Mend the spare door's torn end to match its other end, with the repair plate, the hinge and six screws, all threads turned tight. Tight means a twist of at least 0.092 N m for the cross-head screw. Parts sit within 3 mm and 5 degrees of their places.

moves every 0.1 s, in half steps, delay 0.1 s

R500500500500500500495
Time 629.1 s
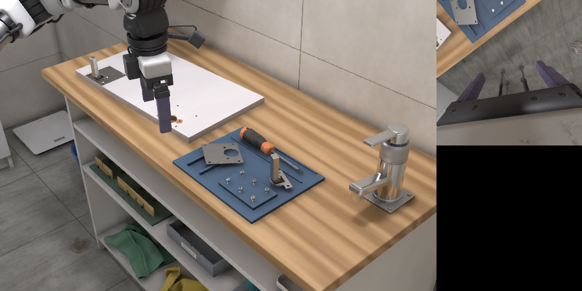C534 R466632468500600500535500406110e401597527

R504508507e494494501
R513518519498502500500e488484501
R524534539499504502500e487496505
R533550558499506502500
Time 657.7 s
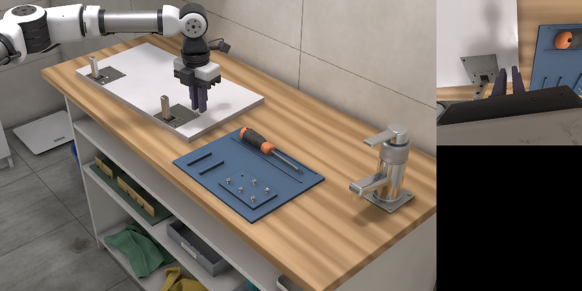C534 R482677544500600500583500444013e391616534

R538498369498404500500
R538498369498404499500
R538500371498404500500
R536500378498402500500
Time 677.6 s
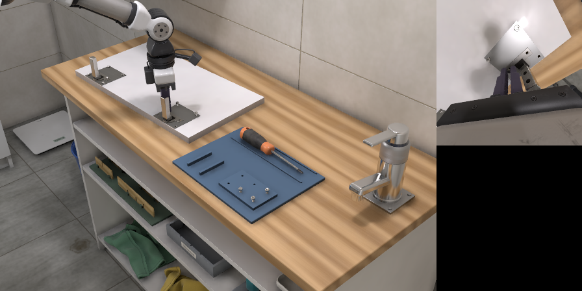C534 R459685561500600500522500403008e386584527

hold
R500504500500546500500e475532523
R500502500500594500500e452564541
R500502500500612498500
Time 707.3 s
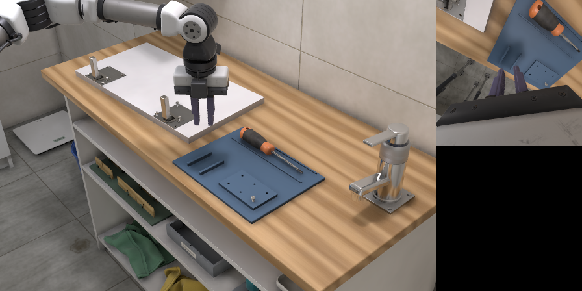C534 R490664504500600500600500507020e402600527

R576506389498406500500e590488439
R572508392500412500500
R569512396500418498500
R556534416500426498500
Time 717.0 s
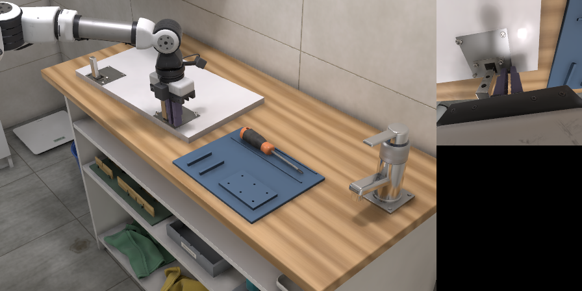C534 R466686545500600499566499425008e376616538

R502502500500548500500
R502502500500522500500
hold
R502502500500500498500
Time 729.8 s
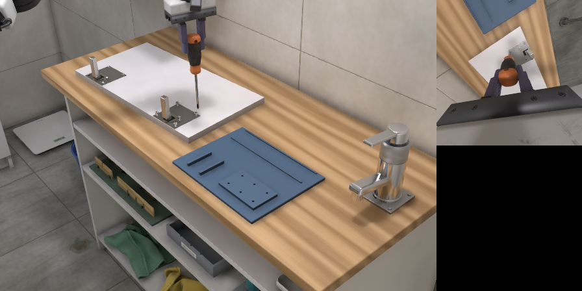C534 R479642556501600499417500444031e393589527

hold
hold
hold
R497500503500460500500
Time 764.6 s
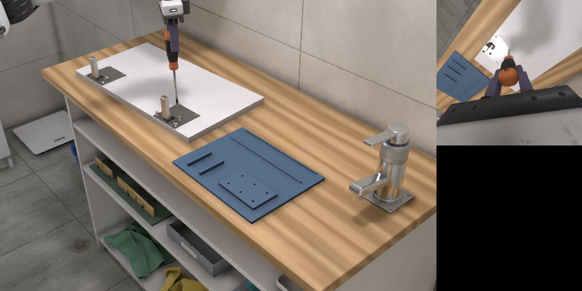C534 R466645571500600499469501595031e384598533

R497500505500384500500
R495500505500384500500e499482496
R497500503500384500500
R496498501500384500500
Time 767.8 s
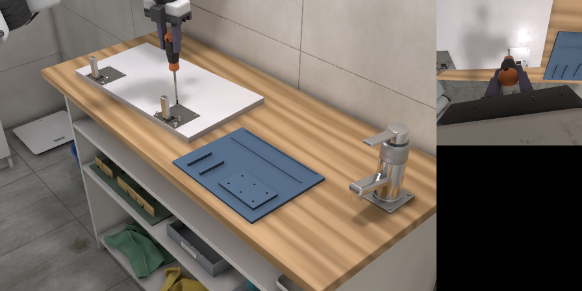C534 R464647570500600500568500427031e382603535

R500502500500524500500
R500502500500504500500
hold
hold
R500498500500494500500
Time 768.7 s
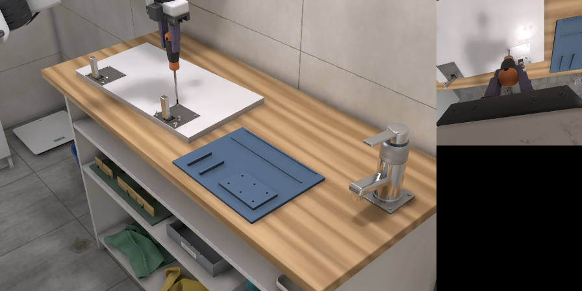C534 R464646570500600500574500433031e382602535

R504500499500384500500
R504500499500384498500
R504498499500384498500
R502498501500384500500
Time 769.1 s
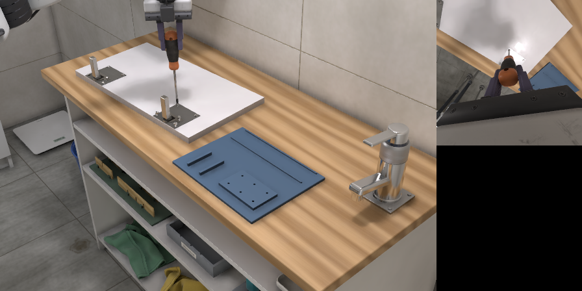C534 R465646569501600500597499522031e383600534

R504500501500384500500
R505500503500384500500
R503500503500384500500
R501500504500384500500
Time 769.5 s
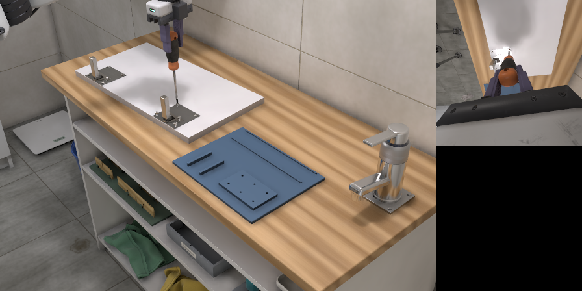C534 R466646570500600500555500583031e384599533

R501498504500384500500
R501498504500382500500
R499500504500382500500
R497500505500384500500
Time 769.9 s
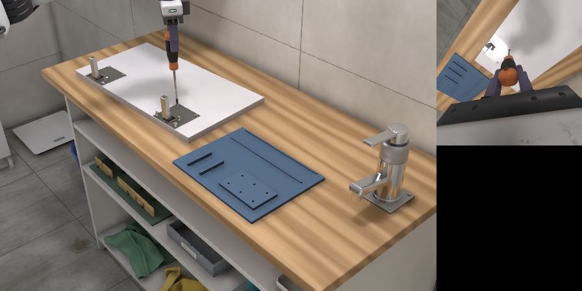C534 R466646571500600500471500596031e385597533

R497500505500384500500
R497498503500384500500
R496498501500384500500
R494498501500384500500
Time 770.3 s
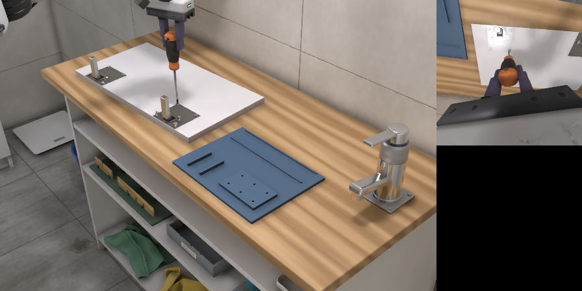C534 R465646572500600499405500530031e384595532

R496500501500384500500
R496500499500384500500
R495500497500392500500
R498504499500432500500
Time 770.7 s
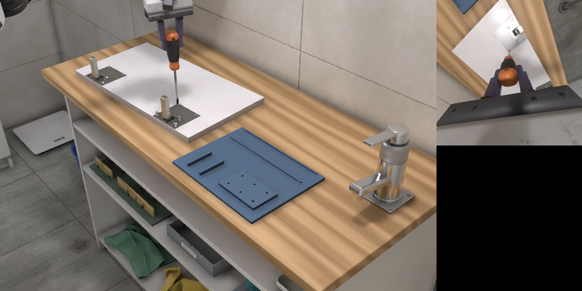C534 R465646572501600500410500456031e383593532

R500508500500482500500
R502508501500542502500
R504504501500588500500
R504502501500608500500
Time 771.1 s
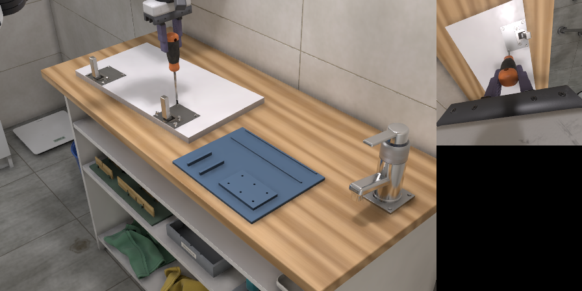C534 R464647572500600500419500442031e383592531

R504502501500612500500
R504502499500612500500
R504502499500612498500
R503502497498612499500
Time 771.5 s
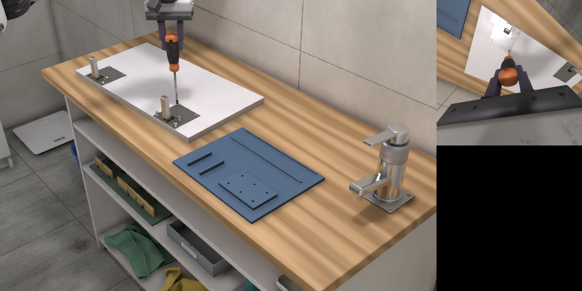C534 R465647571500600500404500529031e384596532

R503502497500612500500
R503502495500612500500
R501502496498612500500
R501502496498612500500
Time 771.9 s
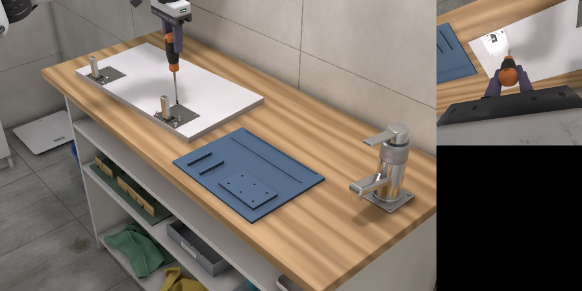C534 R466647571500600500458500591031e384598533

R499502496498612500500
R499502496498612500500
R497502497500612500500
R497502497500612500500
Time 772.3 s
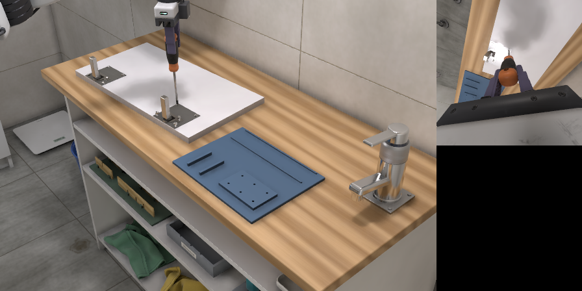C534 R466647570500600500539500592031e384600534

R497502497498612500500
R498502499500612500500
R496502499500612500500
R496502501500610500500
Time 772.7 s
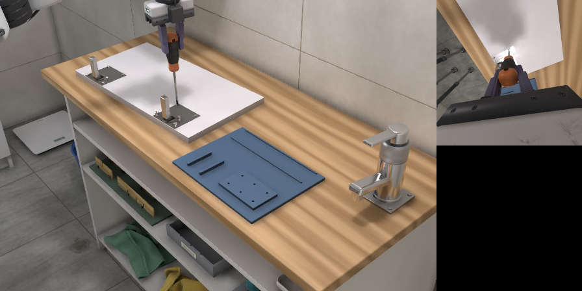C534 R465647569500600500595500532031e382601534

R496502501500610500500
R496502501500612500500
R497502503500608500500
R499502502500580500500
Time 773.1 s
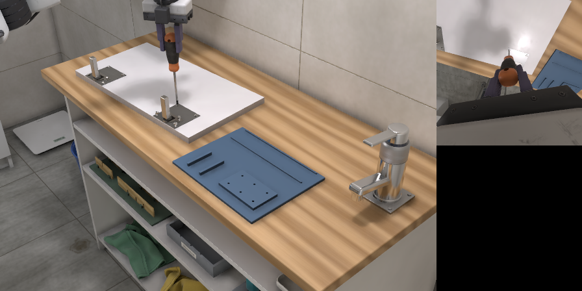C534 R464647570500600500588500452031e382603535

R500502502500546500500
R500502500500522500500
hold
hold
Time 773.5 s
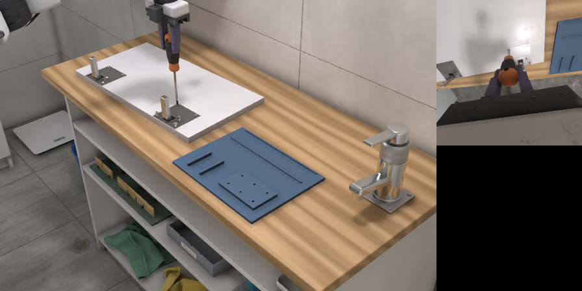C534 R464647570500600500569500428031e382603535

hold
R502500500500496500500
R502498500500492500500
R502492500500492500500
R501488498500488498500
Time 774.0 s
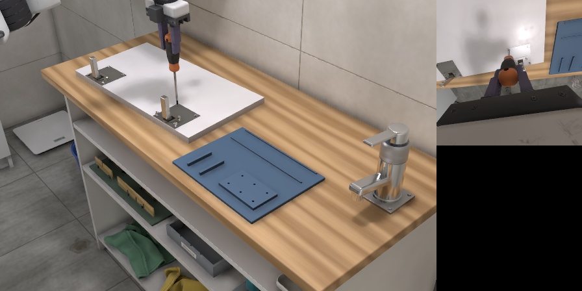C534 R464647570500600500572500430031e382603535

R501488498500454498500
R500490498500416500500
R499490496500396500500
R498490492500392500500
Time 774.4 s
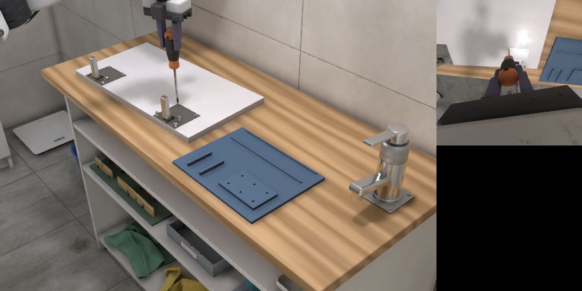C534 R464645570501600500591499458031e382602534

R498490490498392500500
R496490491498392500500
R493490489500392500500
R491490488500392500500
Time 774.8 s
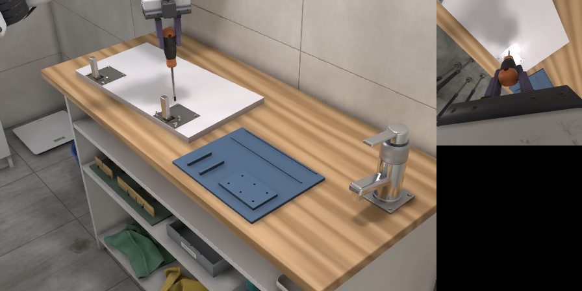C534 R464642567500600499589500546031e380598534

R488490486500392500500
R486490485500392500500
R486492485500392500500
R486492485498392500500e480474495
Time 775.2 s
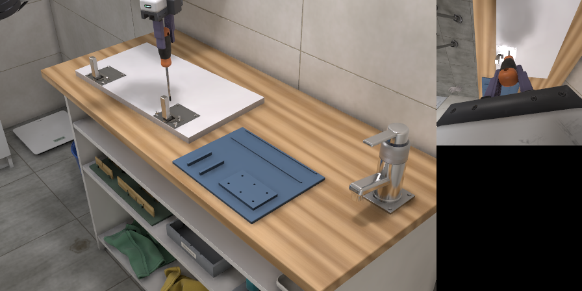C534 R461641565500600500538500592031e377595534

R486494487500392500500
R485496487500392500500
R485496487500392500500
R485498489498390500500e482496500
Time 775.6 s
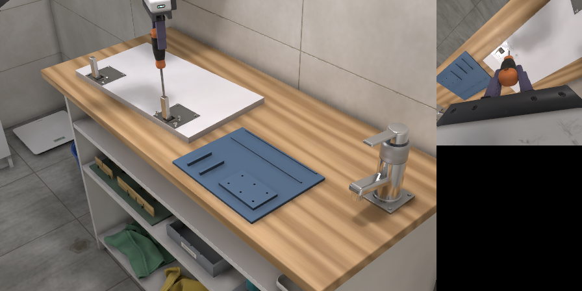C534 R458640562500600500460500591031e373590533

R487500491500390500500e482502502
R487504491500392500500e482498500
R487504491500392500500e482504502
R488506493498392500500e486502501
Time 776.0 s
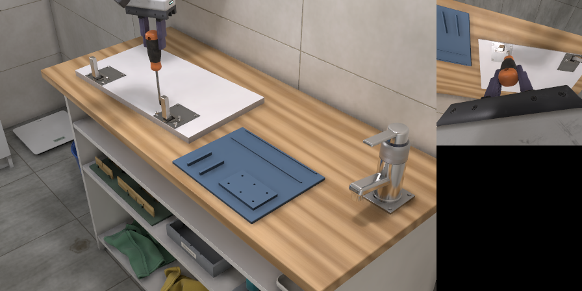C534 R455640559501600500403501524031e368589533

R491510496498392500500e492496500
R495510497500394502500e492506502
R495510497500406502500e495508503
R495510497500424500500
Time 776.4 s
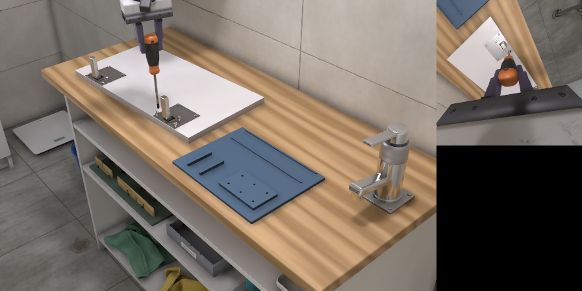C534 R453642558500600500415500448031e366590533

R498504499500456500500
hold
R500500500500498500500
hold
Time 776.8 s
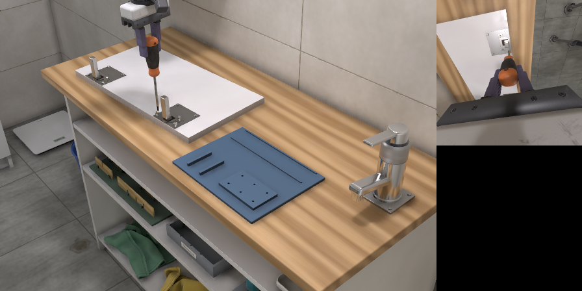C534 R453643558500600500432500427031e366589533

R500500502500494500500
R497500503500466500500
R493502506500434500500
R491502506500420500500
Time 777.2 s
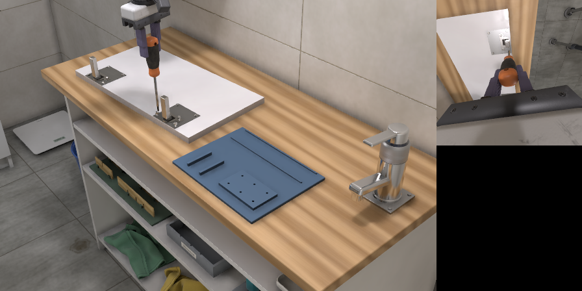C534 R453643558500600500440500420031e366588533

R493502506500424500500
R497504503500452500500
R498506500
R500508500
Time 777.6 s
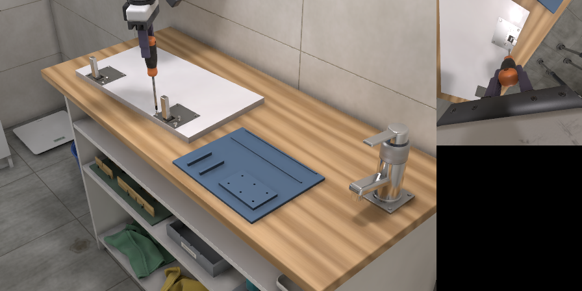C534 R451644559500600500488500401031e365586532

R500508500500504500500
R500506500500516500500
R500502500500530500500
R500500502500538500500
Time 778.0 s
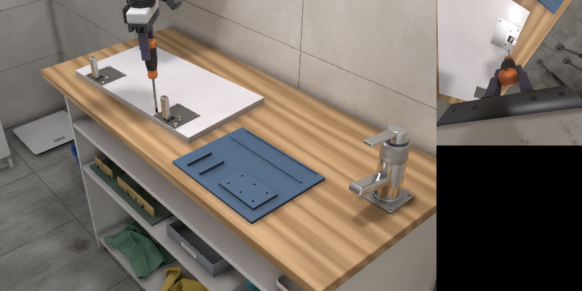C534 R451645559500600499480499402031e365587532

R500502502500546500500
R502502501500570500500
R502502501502596500500
R504502501500608500500
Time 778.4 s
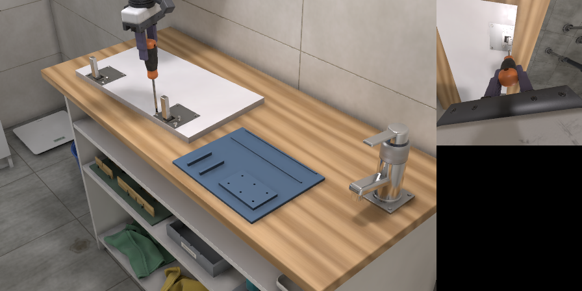C534 R452646560500600500439500421031e365590533

R505502503500610500500
R504502501500610500500
R504502499500610498500
R504502499500612498500
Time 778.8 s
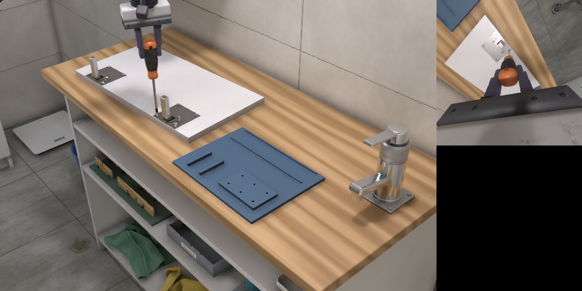C534 R452646560500600500400500491031e366594535

R504502499500612498500
R503502497500610500500
R503502495500610500500
R501502496500610500500e501524506
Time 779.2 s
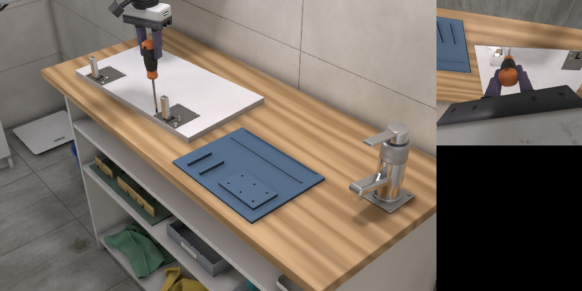C534 R453646559500600500426500567031e366598536

R501502496500610500500
R501502496500610500500
R499502496498612500500
R499502496498612500500
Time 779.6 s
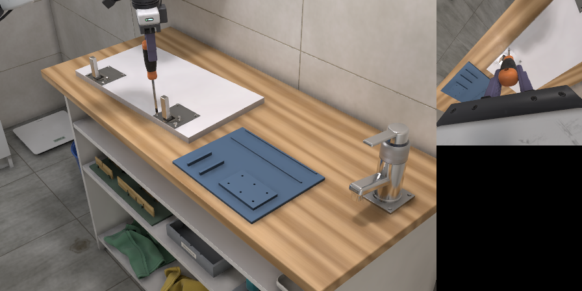C534 R453646559500600500499500600031e366602537

R497502497500610500500
R497502497500610500500
R496502499500610500500
R496502499500612500500
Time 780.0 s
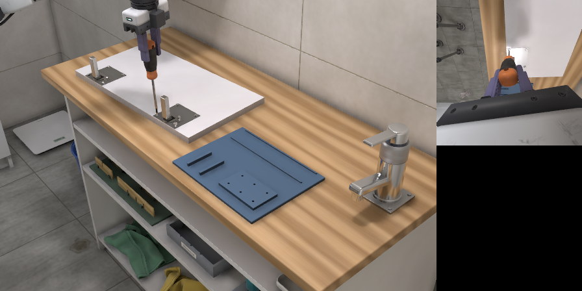C534 R453646558500600500573500568031e366604537

R496502499500612500500
R496502501500610500500
R496502501500610500500
R497502503500610500500e496492499
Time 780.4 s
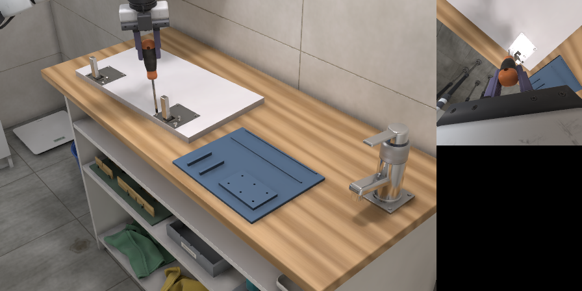C534 R452646558501600500600499492031e365606538

R497502503500610500500
R499502502500610500500
R499502502500604500500
R500502502500566500500
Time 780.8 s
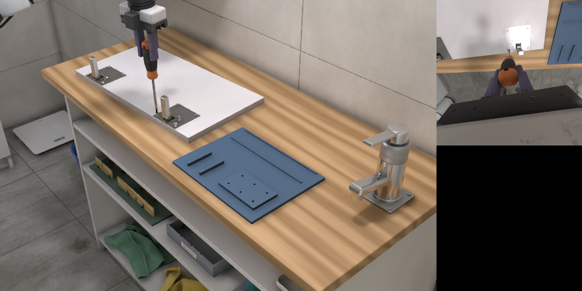C534 R451646558500600500562499422031e365606538

R500500500500524500500
hold
hold
R500496500500494500500
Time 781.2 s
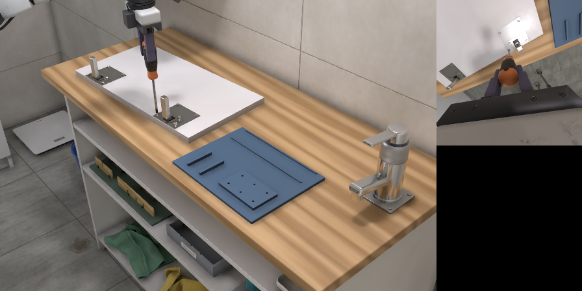C534 R451646559500600500546499411031e365606538

R500492500500482500500
R501492498500444500500
R503496495500406500500
R503500497500388500500
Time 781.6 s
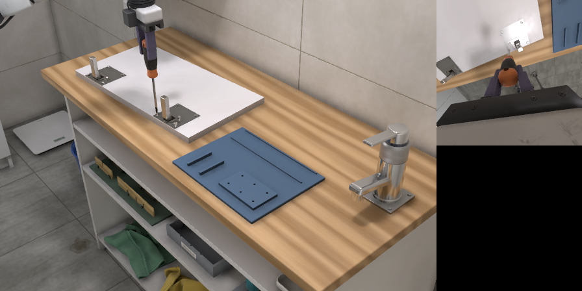C534 R451645558500600500570500428031e365605537

R504500499500384500500
R504498499498384500500
R504498499498384500500
R504500499500384500500
